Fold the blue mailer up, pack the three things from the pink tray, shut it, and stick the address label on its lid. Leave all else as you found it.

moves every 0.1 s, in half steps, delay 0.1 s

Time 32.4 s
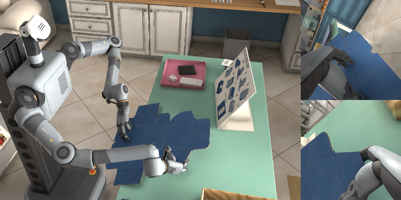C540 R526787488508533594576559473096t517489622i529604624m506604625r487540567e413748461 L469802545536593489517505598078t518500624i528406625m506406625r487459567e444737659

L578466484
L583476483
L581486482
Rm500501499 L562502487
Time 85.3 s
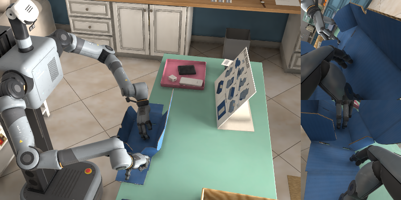C540 R480801480498600506569497572096t517488622i529605624m506605624r487541567e379748456 L493801544534594491517504599082t515504623i528404624m506406625r487459565e435744644

R503524499499500502500t499501500
hold
Rt499502501m500501501
R504524498t499503501 L505534508
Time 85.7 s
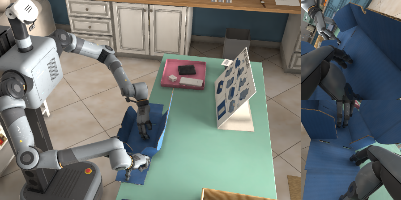C540 R480801480500600505569496573096t518487622i529605624m506605624r487541567e379749457 L493801544534594491517504599082t515503623i528404624m506406625r487459565e435744644

L500500507t502498501i500501500m500499500
Rt499504501 L492454509t502500501i500499500m500497500r500500501
Rt498504501 L485410505498494503500t501502500i500498500m500497500e503466533
Rm500502501 L475398503499482506500t500502500m500497500
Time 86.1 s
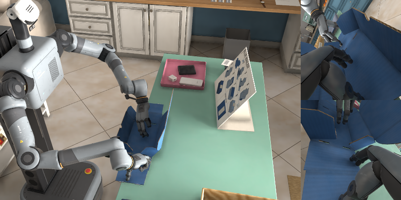C540 R481801480500600505568496573096t518486622i529605624m506604624r487541567e379749456 L492794545533594491516503599082t516503624i528404624m506404625r487460566e435743646

Rt497506502 L466426502497456512500
L460462504495430520500
Rt497506502 L457484504493416524500
Rm500502501 L457492504493412524500
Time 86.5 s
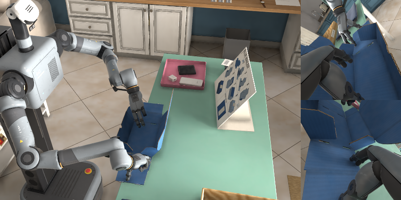C540 R481801480500600505569496573096t518487622i529605624m506605624r487541567e379749456 L483780547525597500477506597086t516504623i528402624m506402625r487459566e433742651

L460496504493412524500
Rt497506502 L460496504493412524500
L459496505495412523500
Rt497507502 L459498505495414523500
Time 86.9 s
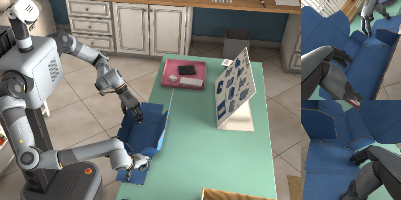C540 R481801480500600505569496573096t517488622i529605624m506605625r487541567e379749456 L472778549506600504422502562086t516504624i528402624m506402625r487459566e425754646

L472522504499430525500
L490552501503452530500
L512568496506474532500
L531568491507492530500
